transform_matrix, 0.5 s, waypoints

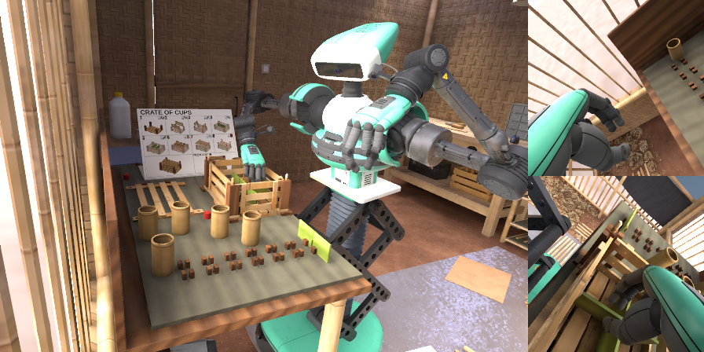R 313 -134 94, 0 -4 -100, 7 100 -4, 19, tips 16 31 125, 23 65 124, 4 64 126, -10 40 66, -21 39 60. L 385 405 335, 0 0 -100, -100 1 0, 24, tips 15 -27 125, 23 -67 125, 6 -66 125, -10 -40 66, -21 -39 59. Base. Camera 870 859 512, -48 -81 -32, -87 49 8
right matrix: -0.998 0.070 0.003 0.313 0.070 0.997 -0.040 -0.134 -0.006 -0.040 -0.999 0.094; gripper: 0.019; thumb: 0.016 0.031 0.125; index: 0.023 0.065 0.124; middle: 0.004 0.064 0.126; ring: -0.010 0.040 0.066; little: -0.021 0.039 0.060
left matrix: -0.013 -1.000 -0.003 0.385 -1.000 0.013 0.002 0.405 -0.002 0.003 -1.000 0.335; gripper: 0.024; thumb: 0.015 -0.027 0.125; index: 0.023 -0.067 0.125; middle: 0.006 -0.066 0.125; ring: -0.010 -0.040 0.066; little: -0.021 -0.039 0.059
base: 0.000 0.000 0.000

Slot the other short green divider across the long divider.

right matrix: -0.940 -0.340 0.013 0.309 -0.340 0.940 -0.038 -0.054 0.001 -0.040 -0.999 0.177; gripper: 0.024; thumb: 0.015 0.028 0.125; index: 0.023 0.067 0.125; middle: 0.006 0.066 0.126
left gripper: 0.025; index: 0.023 -0.066 0.125
base: 0.000 -0.001 0.000
